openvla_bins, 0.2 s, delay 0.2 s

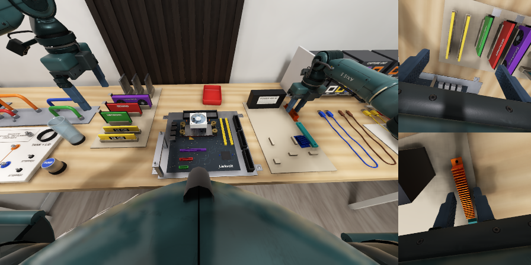R 428 -107 605, 0 64 77, 100 -3 2, 30. L -318 -120 407, 0 64 76, -3 -76 64, 110. Base. Head 0 50. Camera 427, 0 -64 -77

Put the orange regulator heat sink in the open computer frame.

128 129 129 128 128 128 69 128 128 128 128 128 128 255 128 128 128 128 128
